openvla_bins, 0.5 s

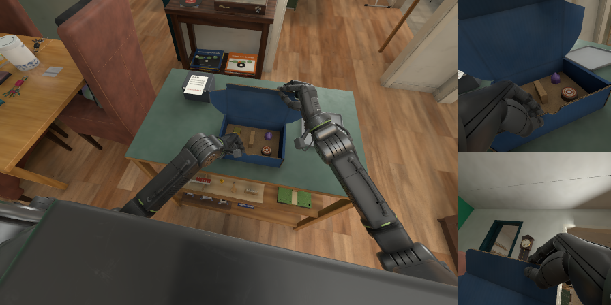R 150 -172 525, -59 -44 67, 8 -86 -50, 0, tips 16 35 103, 21 45 106, 5 41 104, -8 37 46, -18 35 42. L 40 -1 649, 46 51 73, -16 86 -49, 0, tips 12 -33 103, 20 -43 105, 6 -43 105, -8 -35 47, -18 -35 43. Base. Camera 629, 0 -50 -87

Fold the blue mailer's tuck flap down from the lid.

127 142 138 186 149 115 0 128 128 128 128 128 128 128 128 128 128 128 128 128 128 128 128 128 128 128 128 128 0 128 128 128 128 128 128 128 128 128 128 128 128 128 128 128 128 128 128
